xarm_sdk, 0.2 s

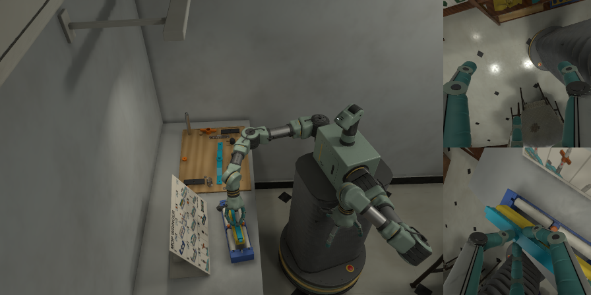R 599 80 147, 7 47 -88, -10 -88 -47, 18, tips 0 -12 142, 17 9 145, -16 9 145. L 253 360 329, 0 0 -100, 0 -100 0, 142, tips 0 82 147, 71 -41 147, -71 -41 147. Base. Camera 869 995 1624, -17 -69 -71, -95 29 -6
right.set_servo_cartesian([598.6, 79.6, 146.8, -151.9, -0.9, -7.2])
right.set_gripper_position(107)
right.move_thumb(0.0, -12.4, 142.4)
right.move_index(17.5, 9.4, 145.4)
right.move_middle(-16.2, 9.1, 144.9)
left.set_servo_cartesian([253.3, 360.3, 329.1, 179.9, 0.1, 0.0])
left.set_gripper_position(850)
left.move_thumb(0.0, 82.0, 146.6)
left.move_index(71.1, -41.0, 146.5)
left.move_middle(-71.1, -41.0, 146.5)
base.move(0.0, 0.0, 0.0)

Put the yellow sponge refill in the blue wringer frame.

right.set_servo_cartesian([597.3, 80.6, 133.5, -154.7, -0.2, -7.6])
right.set_gripper_position(20)
right.move_thumb(0.0, -6.4, 139.4)
right.move_index(-7.6, 2.3, 131.3)
right.move_middle(8.7, 3.1, 130.9)
left.set_servo_cartesian([253.2, 360.1, 329.1, 179.9, 0.1, 0.0])
base.move(-0.2, 0.1, 0.0)
